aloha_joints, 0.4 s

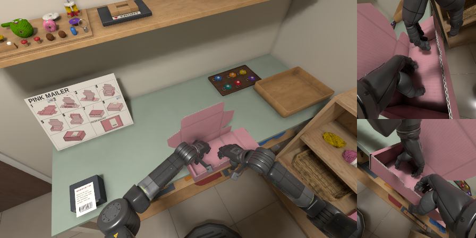R joints 15 24 -27 120 19 -84 20, 416 -135 879, -1 0 -100, 95 31 -1, 51, tips 14 14 124, 21 79 126, 4 80 126, -12 79 121, -28 82 110. L joints 57 18 -78 81 55 -48 5, 490 -46 837, 1 0 -100, -55 84 -1, 61, tips 15 -9 124, 21 -85 125, 4 -84 125, -12 -85 122, -28 -87 109. Torso joints 354. Base. Camera 169 130 1640, 58 -13 -80, -28 -96 -4
[1.001, 0.311, -1.362, 1.408, 0.964, -0.846, 0.093, 0.63, 0.015, -0.009, 0.124, 0.021, -0.085, 0.125, 0.004, -0.084, 0.125, -0.012, -0.085, 0.122, -0.028, -0.087, 0.109, 0.266, 0.427, -0.478, 2.089, 0.339, -1.463, 0.342, 0.53, 0.014, 0.014, 0.124, 0.021, 0.079, 0.126, 0.004, 0.080, 0.126, -0.012, 0.079, 0.121, -0.028, 0.082, 0.110, 0.354, 0.000, 0.000, 0.000]

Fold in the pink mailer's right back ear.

[0.995, 0.310, -1.366, 1.399, 0.962, -0.843, 0.092, 0.63, 0.015, -0.010, 0.124, 0.021, -0.084, 0.125, 0.004, -0.085, 0.126, -0.012, -0.085, 0.122, -0.028, -0.087, 0.109, 0.386, 0.517, -0.347, 2.068, 0.575, -1.538, 0.223, 0.53, 0.015, 0.014, 0.124, 0.021, 0.079, 0.126, 0.004, 0.080, 0.126, -0.012, 0.079, 0.121, -0.028, 0.082, 0.110, 0.353, 0.000, 0.000, 0.001]
